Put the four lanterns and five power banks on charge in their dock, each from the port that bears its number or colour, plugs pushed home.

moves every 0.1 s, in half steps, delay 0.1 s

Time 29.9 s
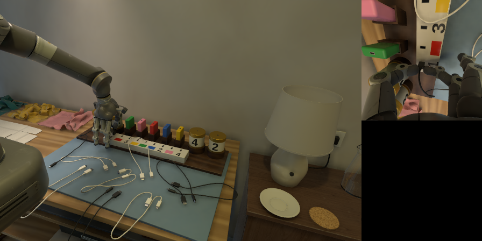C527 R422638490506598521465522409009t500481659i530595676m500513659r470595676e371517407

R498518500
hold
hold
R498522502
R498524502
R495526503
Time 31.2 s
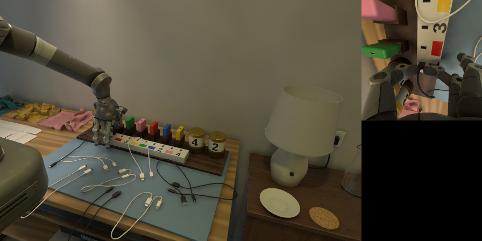C527 R422638490507597522466523409009t500481659i530594676m500513658r470595676e371518407

hold
hold
R504520501t500523485i500503499m500468479r500502499
R502514500t500513491i500512494m500483490r500514493
R500506502t500500497i500522488m500501499r500522487
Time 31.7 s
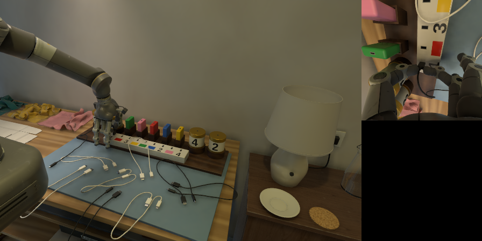C527 R422638490506597522466523409009t500481659i530596675m500513658r470596675e370518407

R500500502t500496499i500521487m500508501r500519488
R511490498t500495499i500516489m500510502r500516489
R524480490i500511491r500511491
R531472487t500498500m500503501r500507494
R528470489
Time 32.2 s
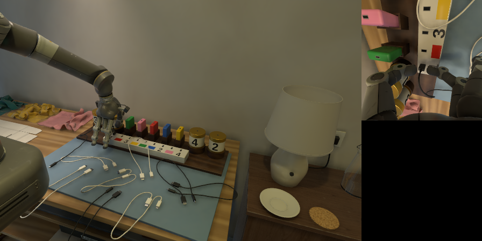C527 R426635489506598521466522409022t500476658i530622659m500522660r470623659e372516407

R518470493
R509474497
R502486498
hold
R500500500
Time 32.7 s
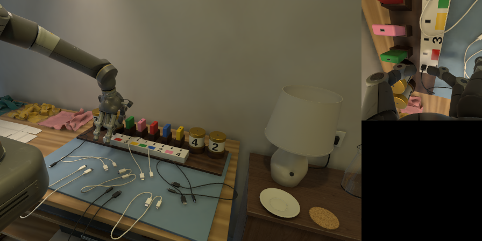C527 R429629488506598521465522409022t500476658i530624657m500522660r470624657e373511406

hold
hold
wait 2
R496484497t500502500m500498500
R489464492t500505499i500497503m500495498r500496503
R478442484497510504500t500502499i500500501m500498499r500500501
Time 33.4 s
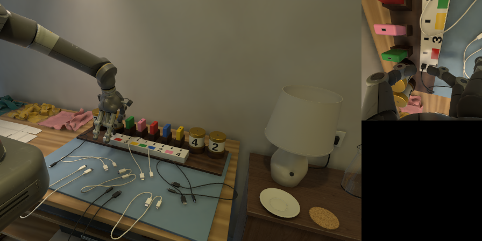C527 R428626487506598521466522409020t500477658i530624657m500521660r470624657e372510406

R470430476492520509500t500504499i500496503m500495498r500496503
R451434467486532512500t500499501i500501499m500501502r500502498
R437448456481544515500i500503498m500502501
R429470453481548515500i500505496
R431490453479550515500i500504497
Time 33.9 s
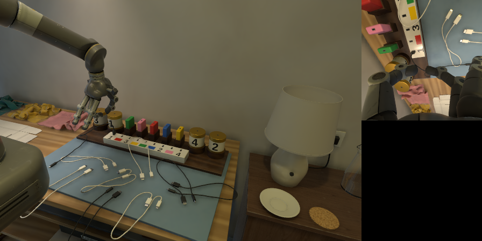C527 R416610478500599510439508421017t500479658i530622659m500519660r470624657e367497399

R435502456477550512500r500501500
R438506459476550510500
R438508459474548510500e491506496
R440508459474548508500
R440508459473548505500
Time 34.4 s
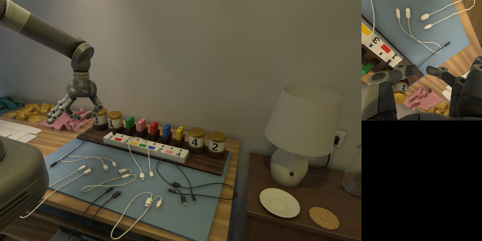C527 R397611465491599491410488458018t500478658i530624658m500520660r470625657e363495395

R438508459473548503500
R438514459473548501500
R439524457472546499500
R444544460470546497500
R449564467470546497500
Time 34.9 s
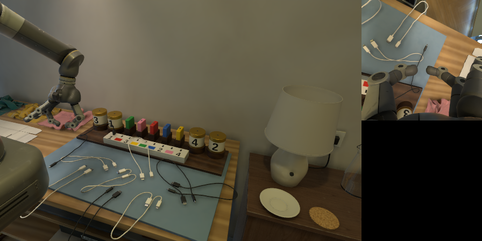C527 R380616453482594472402484507018t500478658i530624658m500520660r470625657e362496395

R463582477472542497500
R480592486476534496500
R489584492484522497500
R493570495
R496548497500502500500
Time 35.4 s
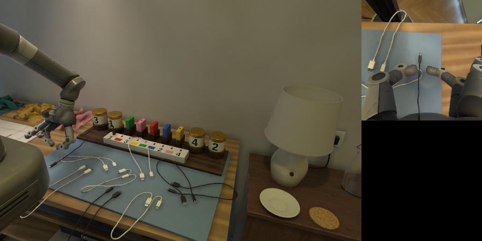C527 R372638448476588459408493539018t500478658i530624658m500520660r470625657e365513403

R498528498
R500512500
hold
hold
hold
hold
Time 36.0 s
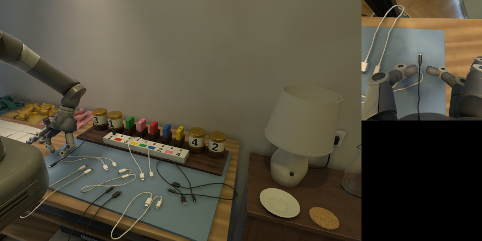C527 R372644448475588459408493540018t500478658i530624658m500520660r470625657e366519404

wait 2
R499512494
R496524489
R496530489
R496530489500502500500e492522499
R497528491e492524499
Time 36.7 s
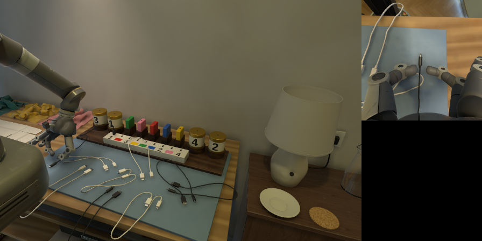C527 R371648446475588459408493539018t500478658i530624658m500520660r470625657e365521404

R499520496
R500514500
R502512500
R502508500
hold
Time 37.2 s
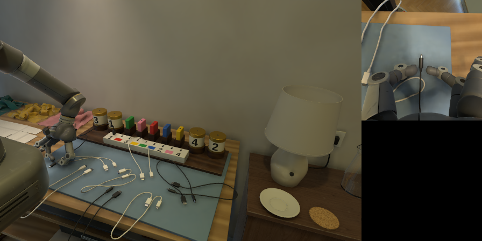C527 R371653445475588459409493540018t500478658i530624658m500520660r470625657e364526404

hold
Rt500504500m500496500
Rt500505500
Rm500496500
Rt500504500m500495500
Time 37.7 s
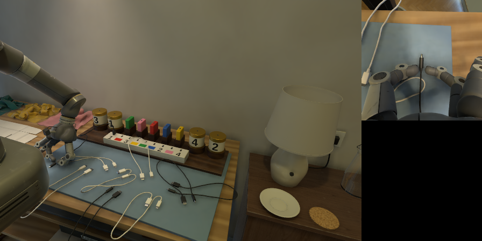C527 R371654445475588460409493540012t500482658i530624658m500517660r470625657e364526404

Rt500503500
Rt500503500m500495500
Rt500504500m500495501
Rt500504500
Rt500501499m500498499
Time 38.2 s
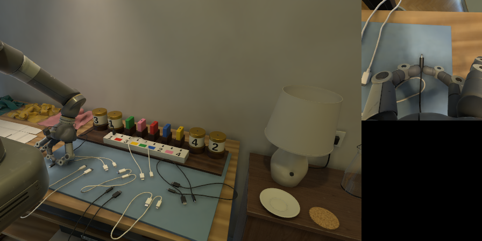C527 R371654445475588460409493540003t500485659i530624658m500512661r470625657e364526404

Rt500504496i500498502m500492494r500497503
Rt500507494i500494505m500488491r500493506
Rt500504497i500490508m500492495r500491508
Rt500503497i500491507m500494496r500492506
Ri500492506r500492506
